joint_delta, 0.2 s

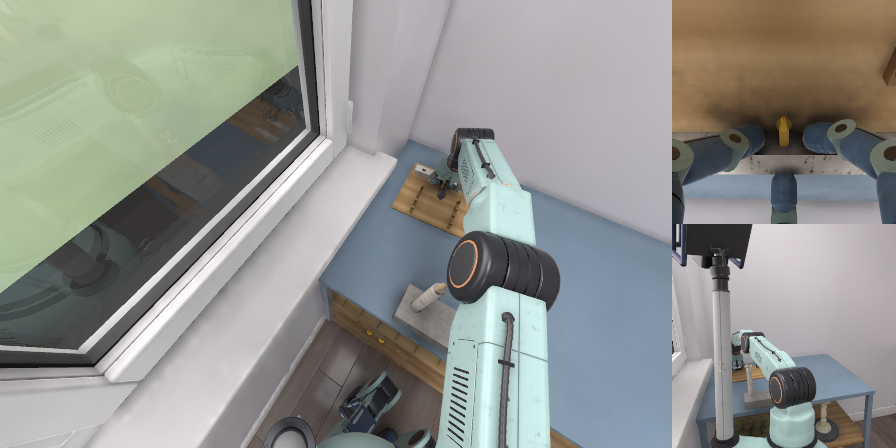R joints -38 67 33 -15 50 -41, 615 479 27, 36 17 -92, 5 98 20, 31, tips 0 -23 146, 20 11 146, -21 12 147. Torso joints 184. Base. Head 54 60. Camera 16 263 656, 29 40 -87, 81 -59 0

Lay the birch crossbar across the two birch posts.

R500499499501503499481t500505498i493496497m508495497 B500500500
